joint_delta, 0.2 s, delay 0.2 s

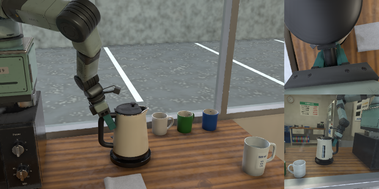R joints 46 90 34 121 -159 50 -68, 382 -67 169, 40 -1 -92, 1 -100 1, 28. Camera 235 -1176 725, 23 91 -36, 97 -24 1

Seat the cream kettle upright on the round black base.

R509510500504473515506472
